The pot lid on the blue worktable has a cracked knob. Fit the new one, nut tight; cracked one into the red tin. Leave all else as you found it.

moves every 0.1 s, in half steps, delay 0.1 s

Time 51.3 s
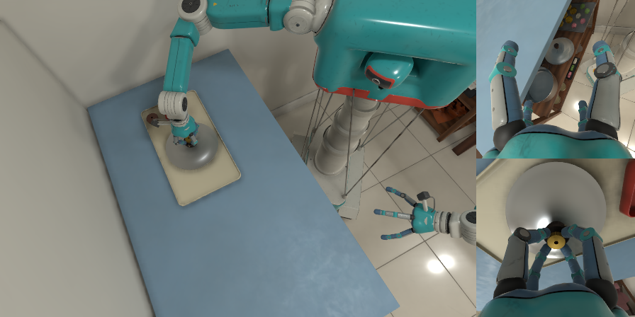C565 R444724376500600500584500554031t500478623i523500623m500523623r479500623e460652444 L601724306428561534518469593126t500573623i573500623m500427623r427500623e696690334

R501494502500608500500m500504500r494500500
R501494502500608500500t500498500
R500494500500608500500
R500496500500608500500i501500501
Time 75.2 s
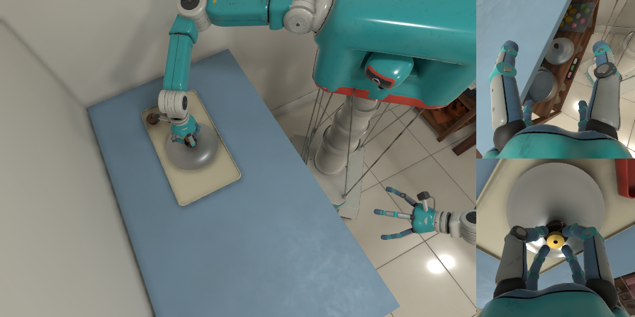C565 R444723376500600500590500543036t500475623i524500623m500524623r475500623e460649444 L601724306428561534518469593126t500573623i573500623m500427623r427500623e695690334

R501494502500610500500
R501496502500610500500i501500500
R500496500500610500500
R501498502500610500500
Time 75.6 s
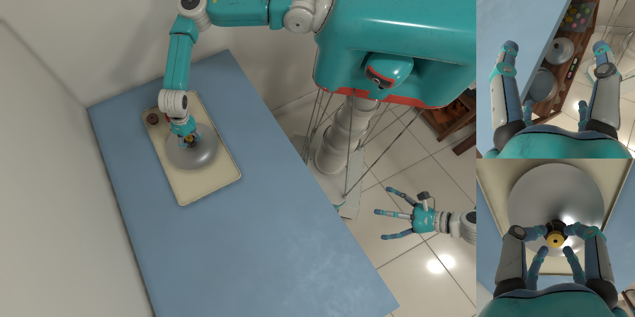C565 R444722376500600500592500462040t500474623i526500623m500527623r473500623e460649445 L601724306428561534518469593126t500573623i573500623m500427623r427500623e695690334

R500496500500608500500
R500498500500610500500
R500498500501610502500
R501498502500610500500
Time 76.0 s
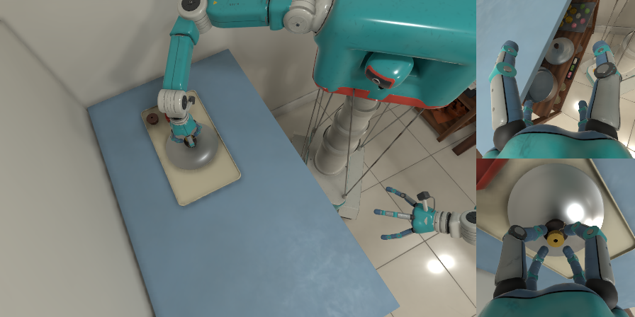C565 R444722376500600501524501403040t500474623i527500623m500527623r473500623e460652445 L601724306428561534518469593126t500573623i573500623m500427623r427500623e695690334

R501496502498610501500
R499498503500610500500
R499498503500610500500
R500498500500610500500
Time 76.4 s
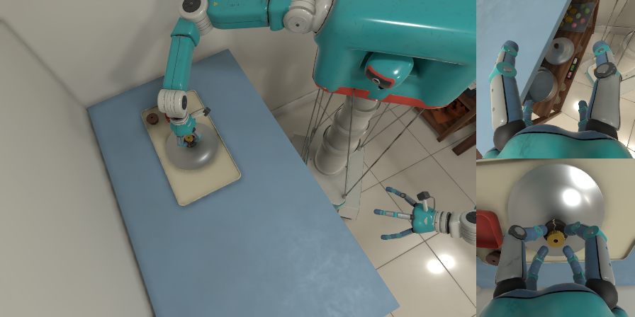C565 R444722376500600501453501412040t500474623i527500623m500527623r473500623e461653445 L601724306428561534518469593126t500573623i573500623m500427623r427500623e695690334

R503498501500608500500
R501498502501610502500
R501498502501610502500
R500498500498610501500
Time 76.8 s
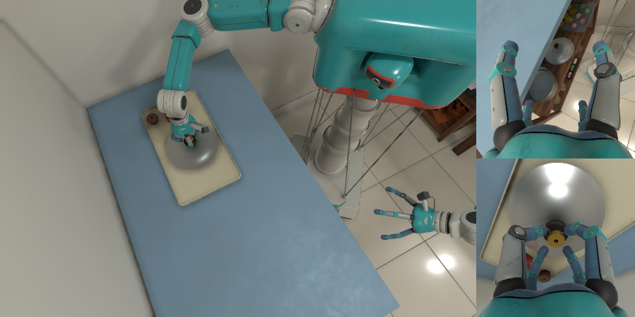C565 R444722376501600501403501475040t500474623i527500623m500527623r473500623e461656445 L601724306428561534518469593126t500573623i573500623m500427623r427500623e695690334

R501498502498610501500
R501496502500610500500e501506502
R500498500500610500500
R500498500501610502500 L500496500
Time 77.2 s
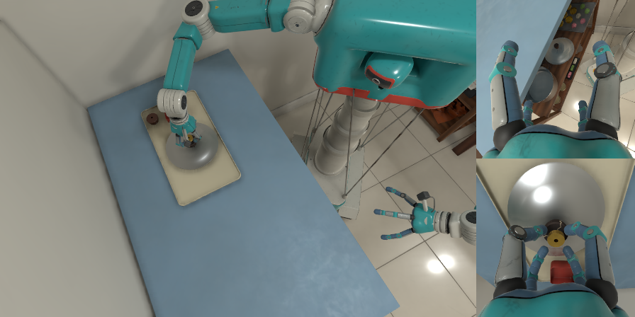C565 R444722376501600500416501555040t500474623i527500623m500527623r473500623e462658446 L601724306428561534518469593126t500573623i573500623m500427623r427500623e695690334

R501498502501610502500
R501496502498602501500
R501498502498562501500
R501498502500522500500
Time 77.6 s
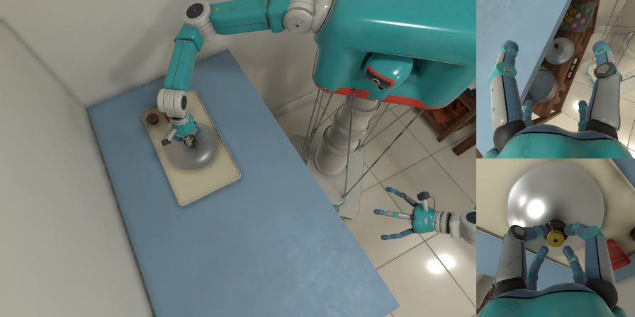C565 R444722376500600499488501599040t500474623i527500623m500527623r473500623e462661447 L601724306428561534518469593126t500573623i573500623m500427623r427500623e695690334

hold
R500498500
Rt500504500i497500500m500496500r504500500
Ri496500500m500495500r505500500
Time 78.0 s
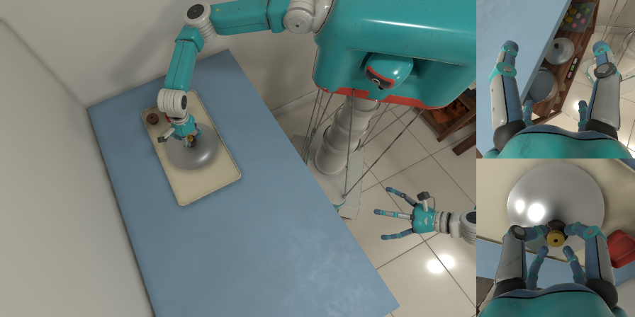C565 R444722376500600499492501600039t500474623i526500623m500526623r473500623e462661446 L601724306428561534518469593126t500573623i573500623m500427623r427500623e695690334

R500500500t500504500m500495500r505500500
R500502500t500504500i496500500m500495500r505500500
R501502502501500502500t500504500i496500500m500495500r505500500
R501502502t500504500i496500500m500495500r505500500
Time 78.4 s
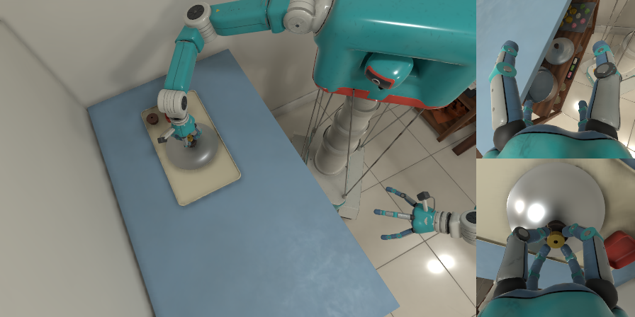C565 R444723376500600500492500600028t500479623i522500623m500521623r479500623e463662446 L601724306428561534518469593126t500573623i573500623m500427623r427500623e695690334

R500502500t500504500i496500500m500495500r505500500
R498502501t500499500i496500500m500499500r501500500
R498502501500498500500t500506498i492500497m500490496r509500496
R500504500500494500500t500518490i476500486m500473483r527500484
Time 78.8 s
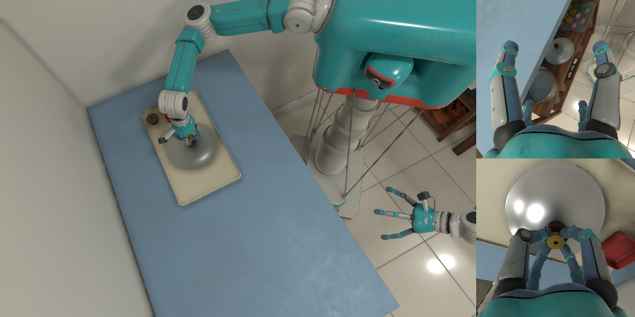C565 R444723376500600500492500600025t500481623i519500623m500519624r481500624e463662446 L601724306428561534518469593126t500573623i573500623m500427623r427500623e695690334

R500504500500484500500t500528481i464500472m500461468r539500469
R500502500500448500500t500529478i462500467m500459463r540500464
R500502500500412500500t500528479i463500469m500460465r539500465
R498504501500396500500t500527480
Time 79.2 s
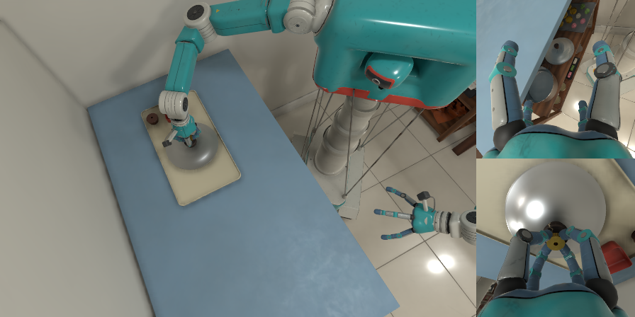C565 R444724376500600500465500594019t500484622i516500621m500516622r484500622e462662446 L601724306428561534518469593126t500573623i573500623m500427623r427500623e695690334

R498502501502392499500
R498502501502392499500
R498502501499394498500
R501502502499392498500
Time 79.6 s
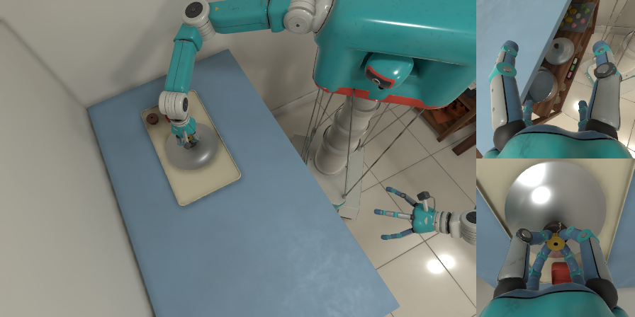C565 R444724376499600500408499540019t500484621i516500621m500516622r484500622e462659445 L601724306428561534518469593126t500573623i573500623m500427623r427500623e695690334

R501502502500392500500
R501502502500392500500
R501502502502392499500
R501502502502394499500
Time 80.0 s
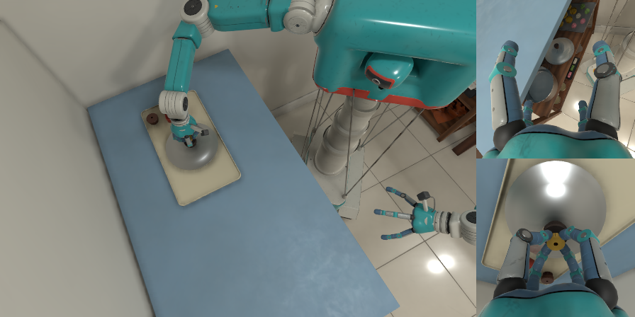C565 R444724376499600500408499461019t500484621i516500621m500516622r484500622e461656445 L601724306428561534518469593126t500573623i573500623m500427623r427500623e695690334

R501502502501394497500
R501502502501392497500
R501502502500392500500
R501502502500392500500
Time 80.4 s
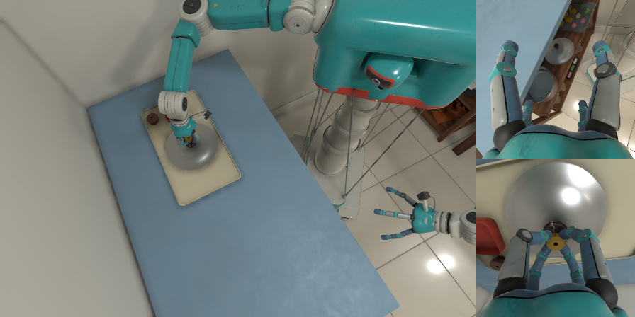C565 R444724376500600500463500407019t500484621i516500621m500516622r484500622e461654445 L601724306428561534518469593126t500573623i573500623m500427623r427500623e695690334

R501502502502392499500
R501502502502392499500
R501502502501392497500
R501502502501392497500
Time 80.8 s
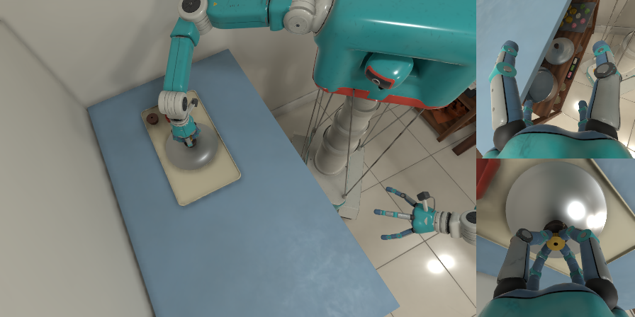C565 R444724376500600500542500409019t500484621i516500621m500516622r484500622e460652444 L601724306428561534518469593126t500573623i573500623m500427623r427500623e695690334

R501502502500392500500
R504500503500394500500
R502498504502392499500
R501496502502392499500
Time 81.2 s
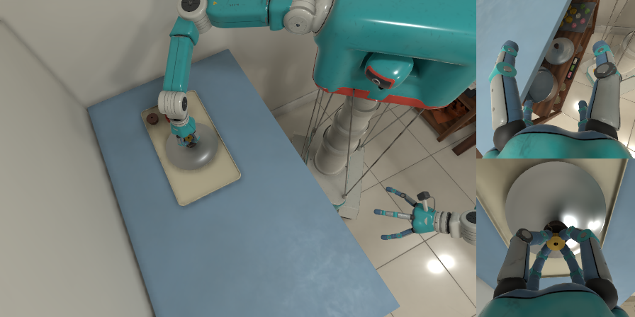C565 R444724376500600500594500467019t500484621i516500621m500516622r484500622e460650444 L601724306428561534518469593126t500573623i573500623m500427623r427500623e695690334

R501496502500394500500
R501494502500394500500
R501492502500400500500
R500488500500438500500
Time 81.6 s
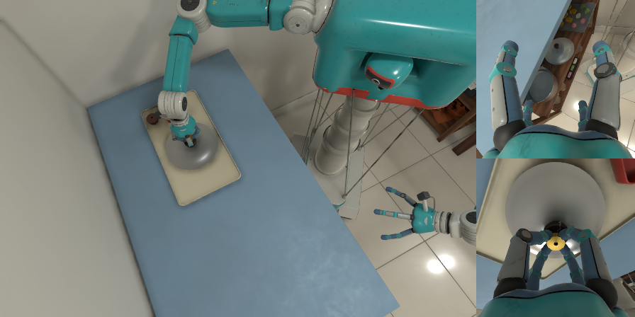C565 R444723376500600501589500545019t500484621i516500621m500516622r484500622e460649444 L601724306428561534518469593126t500573623i573500623m500427623r427500623e695690334

R500484500
R500480500t500525483i466501473m499462469r537501469
R501478502500500500500t500520488i472501481m499468477r531501478
R501484502t500519489i473501482m499469478r530501479
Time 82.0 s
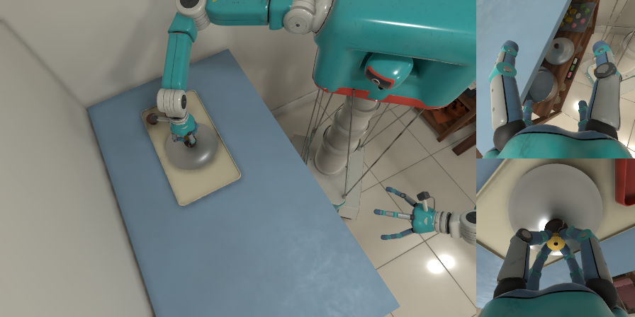C565 R444720376500600500580500561019t500484622i516500621m500516622r484500622e460647444 L601724306428561534518469593126t500573623i573500623m500427623r427500623e695690334

R501492502i473501482m499469478r530501478
Rt500520488i473501482m499469478r530501478
Ri473501482m499469478r530501479
R502496495500502500500i473501482m499469478r530501479
R512488465500510500500i473501482m499469478r530501479
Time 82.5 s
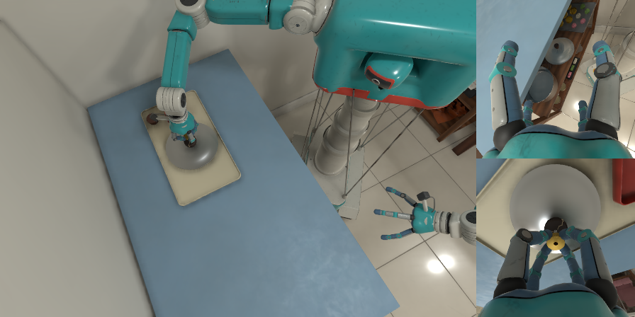C565 R444719376500600501580500561019t500484622i517500622m500516622r484500622e460646444 L601724306428561534518469593126t500573623i573500623m500427623r427500623e695690334

R523484435500520500500i473501482m498469478r530501478
R529498419500524500500i473501482m498469478r530501478
R529514414498526501500i473501482m498469478r530501479
R531522413498526501500i473501482m498469478r530501479
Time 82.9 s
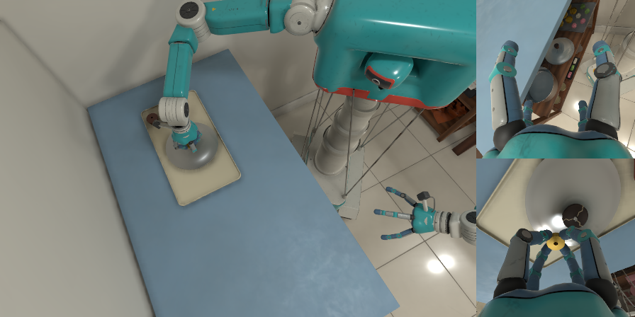C565 R449718361500600501587499548019t500484622i517500622m500516622r484500622e459657430 L601724306428561534518469593126t500573623i573500623m500427623r427500623e696690334

R530526416500524500500i473501482m498469478r530501478
R524542432500524500500i473501482m498469478r530501478
R519556453498524501500i473501482m498469478r530501478
R511556477498524501500i473501482m498469478r530501479
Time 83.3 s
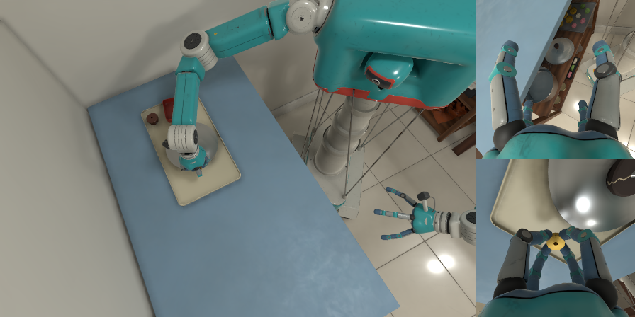C565 R455727345500600501595499531019t500484622i517500622m500516622r484500622e463668416 L601724306428561534518469593126t500573623i573500623m500427623r427500623e696690334

R504546494498524501500t500523485i469501478m498466474r533501474
R501534502t500520488i473501482m498469478r530501478
R499520503498504501500i473501482m498469478r530501478
Ri473501482m498469478r530501478
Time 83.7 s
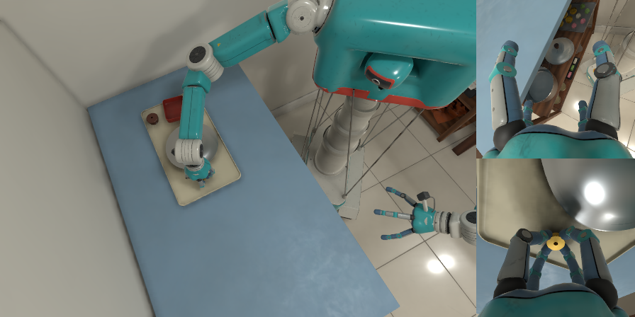C565 R456736343500600500598500518019t500484622i517500621m500516622r484500622e465672414 L601724306428561534518469593126t500573623i573500623m500427623r427500623e696690334

R501500502i473501482m498469478r530501479
Ri473501482m498469478r530501478
Rt500521486i471501480m498468476r532501476
Rt500518490i476501485m498473482r527501482
Rt500506497i491500496m499490495r510500495
R501498502t500499500i501500500m500501500r499500500
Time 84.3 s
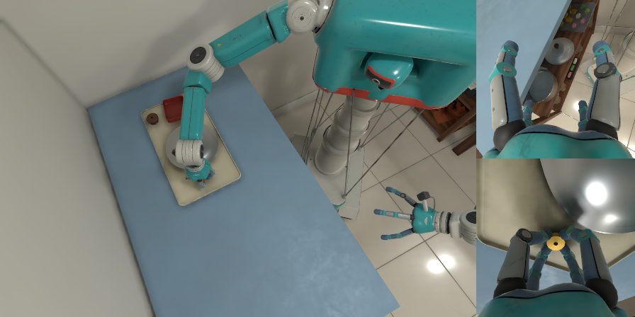C565 R456737343500600499598500518020t500484622i517500622m500516622r484500622e465672414 L601724306428561534518469593126t500573623i573500623m500427623r427500623e695690334

Rt500498500i502500500m500502500r498500500
R501494502t500497500i503500500m500503500r498500500
R501472502501504502500t500496500i503500500m500503500r497500500
R499446503498508505500t500488500i512500500m500513500r487500500
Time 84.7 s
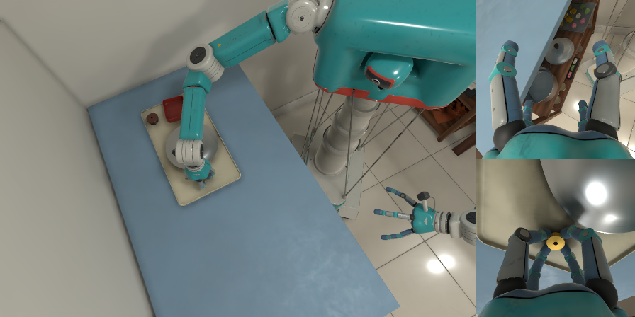C565 R456737343500600499598500518025t500481622i520500622m500519623r481500623e465672414 L601724306428561534518469593126t500573623i573500623m500427623r427500623e695690334

R498430510495514507500t500480501i520500501m500520500r479500500
R497426521493520508500t500479501i521500501m500522500r478500500
R491438540494522510500i515500501
R487456560492522511500
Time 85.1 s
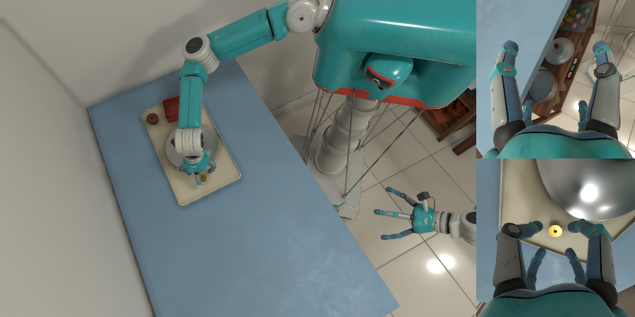C565 R455723345495600497600506507061t500462623i536500623m500536623r464500623e462666419 L601724306428561534518469593126t500573623i573500623m500427623r427500623e695690334

R485476572491522509500i504500500r496500500
R485490577491520509500
R483496578491520509500
R483498578491522509500
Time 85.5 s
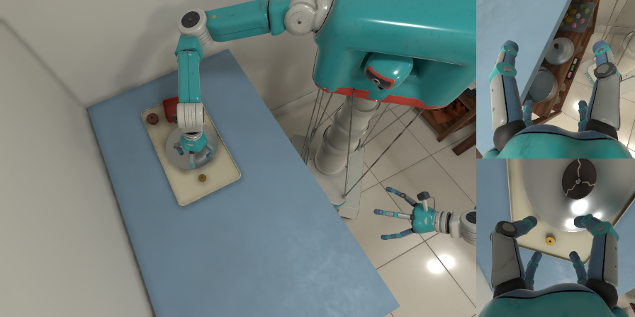C565 R451718359486599492599513490076t500456623i544500623m500544623r456500623e460656436 L601724306428561534518469593126t500573623i573500623m500427623r427500623e695690334

R484498575491520509500
R486498570491518509500
R492498547494512505500
R496498520
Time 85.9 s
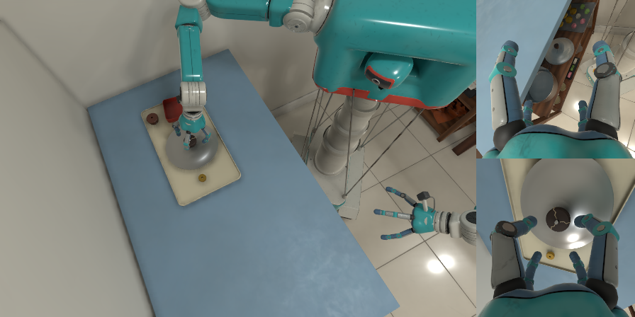C565 R447717377477596487594519473076t500455623i545500623m500544623r455500623e462640452 L601724306428561534518469593126t500573623i573500623m500427623r427500623e695690334

hold
hold
hold
Re501522506
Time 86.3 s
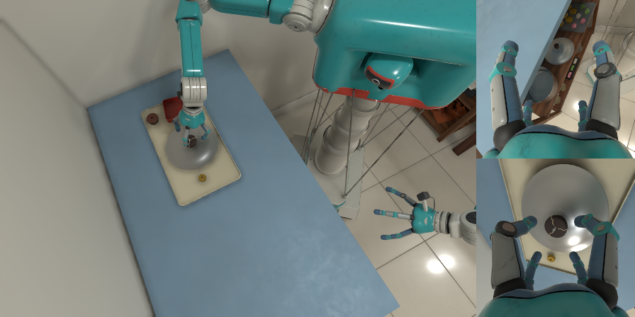C565 R447717378477596487594519472076t500455623i545500623m500544623r455500623e462640452 L601724306428561534518469593126t500573623i573500623m500427623r427500623e695690334

R501498502e505552515
Re510572520
Re513578518
Re517580512
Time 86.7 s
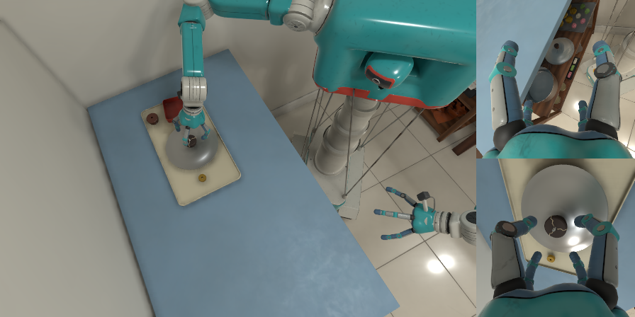C565 R447717378477596487594519472076t500455623i545500623m500544623r455500623e463649455 L601724306428561534518469593126t500573623i573500623m500427623r427500623e695690334

Re520578508
Re522576500
Re524574495
Re527572491
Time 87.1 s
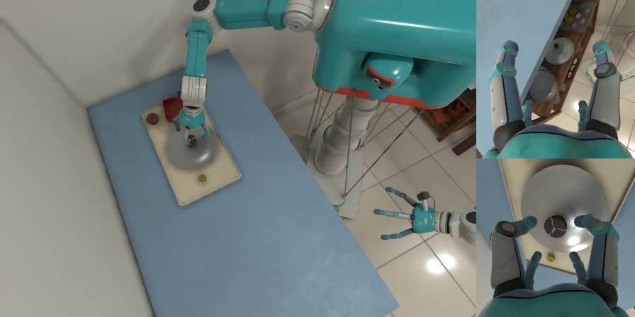C565 R447717378477596487594519472076t500455623i545500623m500544623r455500623e468670457 L601723306428561534518469593126t500573623i573500623m500427623r427500623e695690334

R501500502e521554492
Re509522496
hold
hold
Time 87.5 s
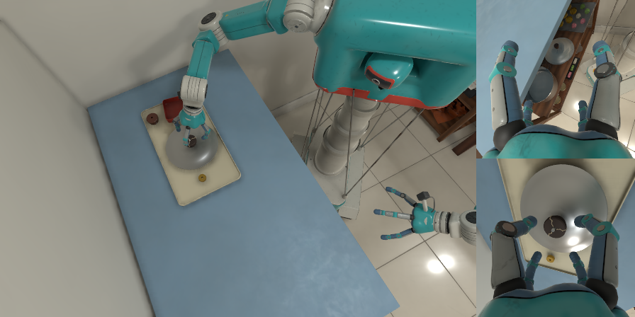C565 R447718378477596487594519472076t500455623i545500623m500544623r455500623e471677456 L601724306428561534518469593126t500573623i573500623m500427623r427500623e695690334

hold
R497512499t500505500i495500500m500495500r505500500
R494526496
R493530495t500505500i495500500m500495500r505500500
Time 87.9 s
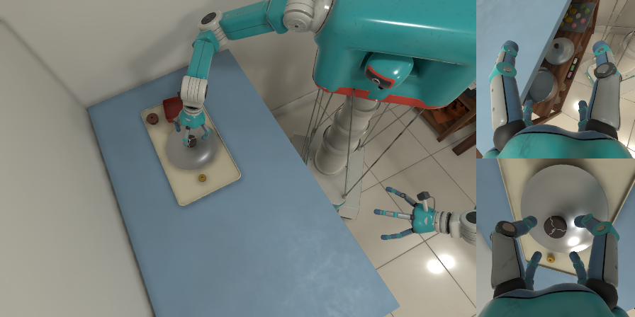C565 R447719378477596487594519472074t500456623i544500623m500544623r456500623e471677455 L601724306428561534518469593126t500573623i573500623m500427623r427500623e695690334

R494526496t500505500i495500500m500495500r505500500
R495522498t500505500i495500500m500495500r505500500
R495520498t500506500i495500500m500495500r505500500
R496516497500502500500t500506500i495500500m500495500r505500500
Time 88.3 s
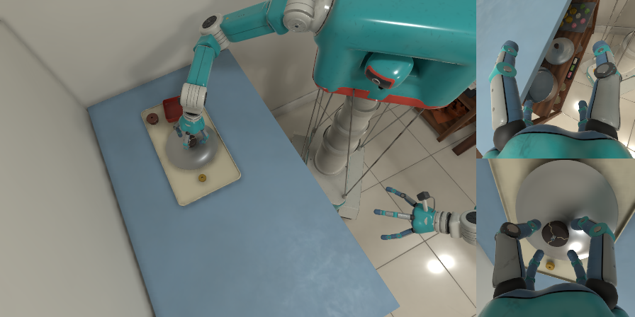C565 R445725377477596487594519472061t500463624i538500623m500538623r462500623e472679454 L601724306428561534518469593126t500573623i573500623m500427623r427500623e695690334

R497512499t500506500i495500500m500495500r505500500
R498508501t500506500i495500500m500495500r505500500
R498506501t500506500i495500500m500495500r505500500
Rt500501500i495500500m500496500r505500500
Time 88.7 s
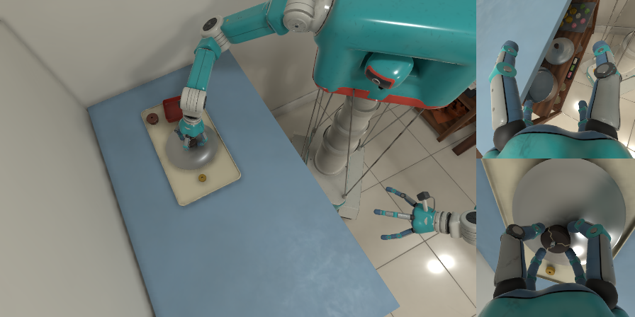C565 R444728376477596487594519471048t500470624i532500623m500532623r468500623e473681454 L601724306428561534518469593126t500573623i573500623m500427623r427500623e695690334

R500500500i495500500m500495500r505500500
Ri495500500m500496500r505500500
R501500502i494500500m500496500r505500500
R501500502i499500500m500495500r500500499
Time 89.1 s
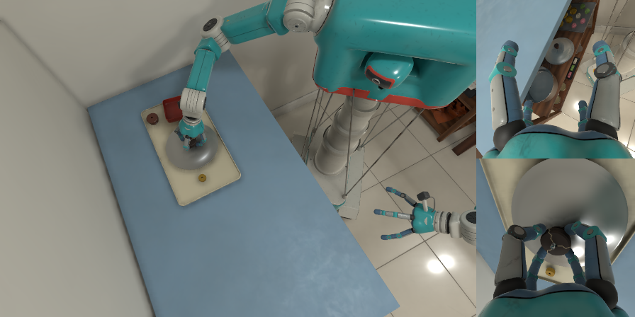C565 R444729376477596487594519471043t500471624i527500624m500527623r473500623e473681454 L601724306428561534518469593126t500573623i573500623m500427623r427500623e695690334

Rm500495500r499500499
R501494502t500503499i496500499m500498499r504500499
R500486500t500508497i490500496m500493497r512500496
R500472500t500512496i484500494m500488495r518500494
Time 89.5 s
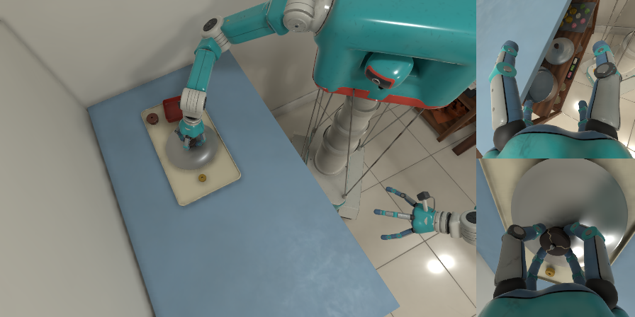C565 R444729376477596487594519471039t500471624i525500623m500524623r472500623e473681454 L601724306428561534518469593126t500573623i573500623m500427623r427500623e695690334

R500460500t500509497i487500495m500490496r514500495
R501452502i488500496r513500496e493488499
R499450507499500498500
R487456527501504497500
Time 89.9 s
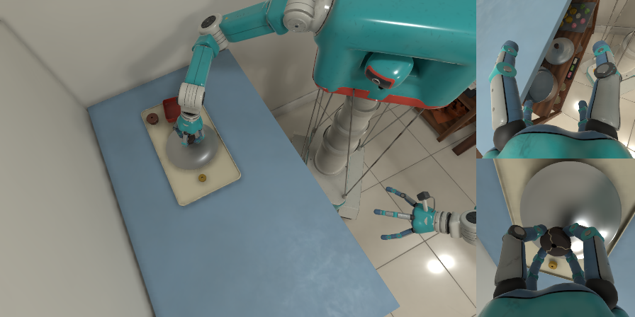C565 R444722376477596487594519471036t500473623i523500623m500523622r474500623e471678454 L601724306428561534518469593126t500573623i573500623m500427623r427500623e695690334

R474468551503510496500
R468488565502512495500
R464506572502512495500
R465516573500514496500
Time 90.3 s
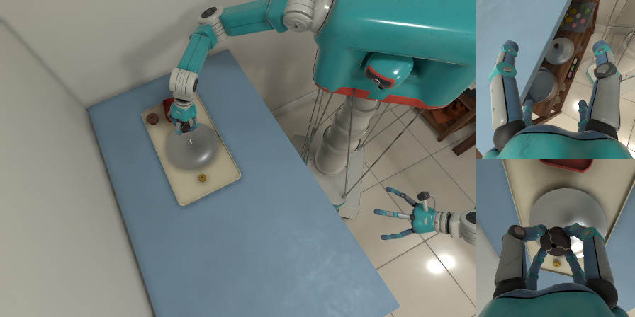C565 R440716386479597489593516466036t500473623i523500623m500523622r474500623e472674460 L601724306428561534518469593126t500573623i573500623m500427623r427500623e695690334

R465518573501514497500
R465516573503514496500
R462516572503514496500
R462516572503514496500
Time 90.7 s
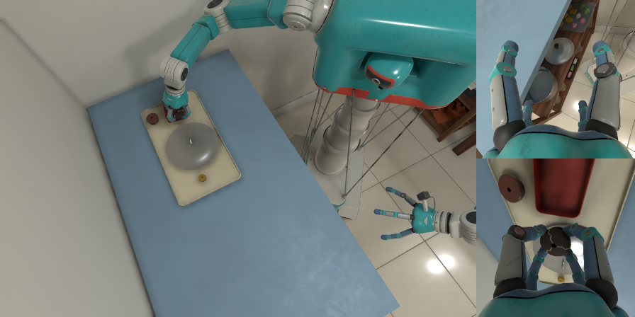C565 R432720402481598492589514457036t500473623i523500623m500523622r474500623e476674469 L601724306428561534518469593126t500573623i573500623m500427623r427500623e695690334

R467514568503512496500e517504521
R481508543
hold
hold
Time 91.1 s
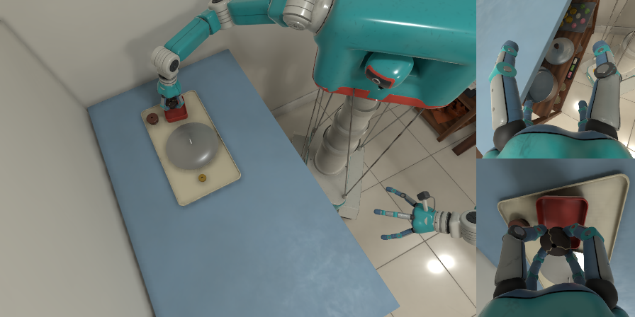C565 R425723415483598495586512450036t500473623i523500623m500523622r474500623e479674474 L601723306428561534518469593126t500573623i573500623m500427623r427500623e695690334

hold
R497516504
R496536509500502500500
R496544506i489499496m499491496r513499495
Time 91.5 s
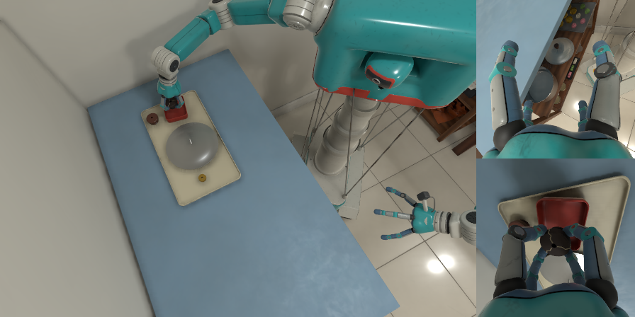C565 R424725415483598495586513450036t500473623i523500623m500523622r474500623e479674474 L601724306428561534518469593126t500573623i573500623m500427623r427500623e695690334

R499540503
R499530503i489499496m499491496r513499495
R501518502i489499496m499491497r513499495
R500506500i489499496m499491497r513499495
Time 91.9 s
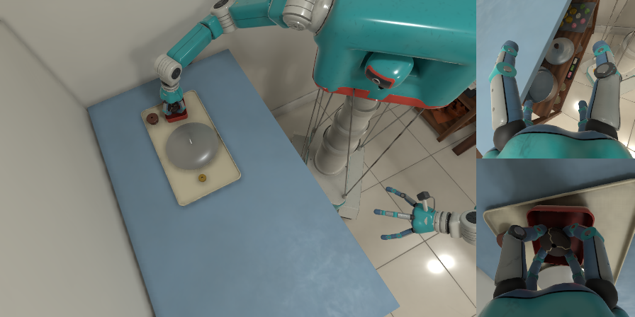C565 R424734416483598496585512449036t500473623i523500623m500523622r474500623e481678473 L601724306428561534518469593126t500573623i573500623m500427623r427500623e695690334

Ri489499496m499491497r513499496
Rt500509497i487499495m499490496r515499495
Rt500511496i485499494m499488495r516499494
Rt500509497i488499496m499490496r513499495
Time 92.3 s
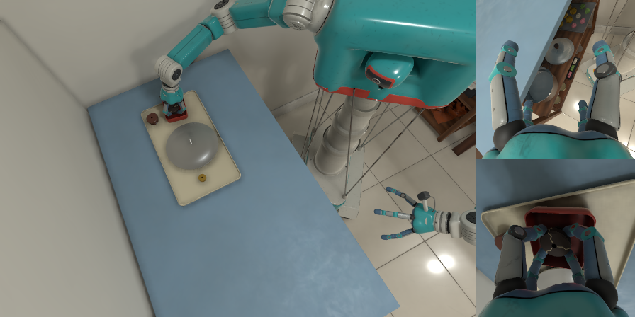C565 R424734416483598495585513449036t500473623i523500623m500523622r475500623e481678473 L601724306428561534518469593126t500573623i573500623m500427623r427500623e695690334

Rt500503499i496500499m500497499r505500499
Rt500499500i501500500m500501500r499500500
R500498500t500498500i502500500m500502500r498500500
R501496502t500497500i503500500m500503500r497500500
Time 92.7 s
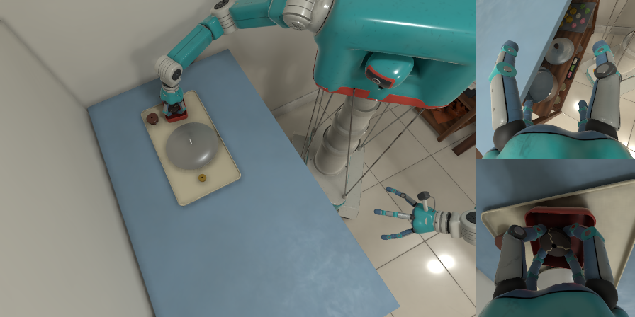C565 R424734416483598495585513449038t500472623i524500623m500523622r474500623e481678473 L601724306428561534518469593126t500573623i573500623m500427623r427500623e695690334

R503488501t500496500i504500500m500504500r496500500
R503478501t500488500i515500500m500515501r488500500
R505466502t500487500i517500500m500517501r485500500
R505456502502502499500m500514500r488500500
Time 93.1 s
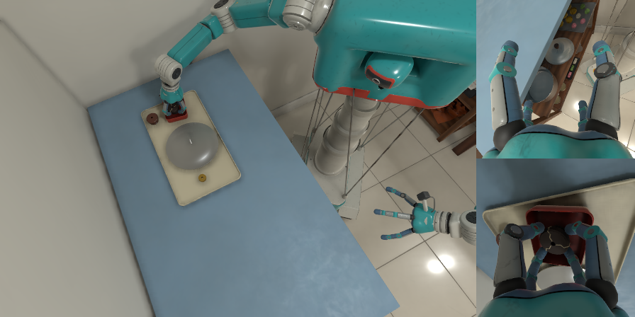C565 R424732416483598495585512449050t500466623i530500623m500529623r468500623e481677473 L601724306428561534518469593126t500573623i573500623m500427623r427500623e695690334

R487450493501506497500m500508500
R466450481499508498500
R448470472499506498500
R438492466501506497500
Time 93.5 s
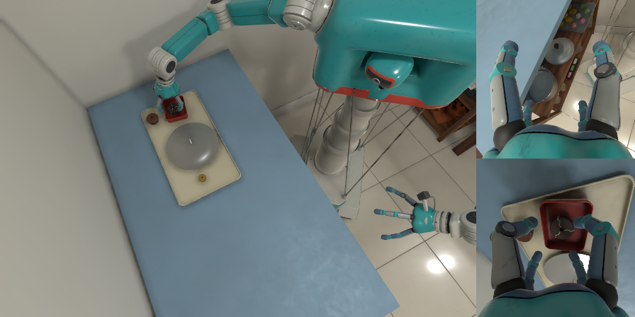C565 R421723414484599496583512446073t500457623i543500623m500543623r457500623e477673471 L601724306428561534518469593126t500573623i573500623m500427623r427500623e695690334

R433502464502508499500
R437502467500506500500
R462498481500504500500
hold
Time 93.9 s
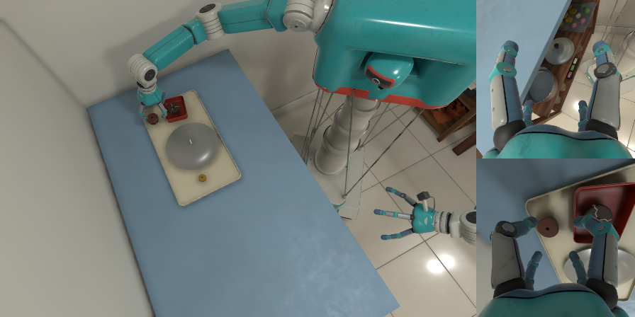C565 R407723406485599498581511442073t500457623i543500623m500543623r456500623e469671457 L601724306428561534518469593126t500573623i573500623m500427623r427500623e695690334

R500498500
hold
R500498500
R501500502t500504500i496500500m500496500r504500500
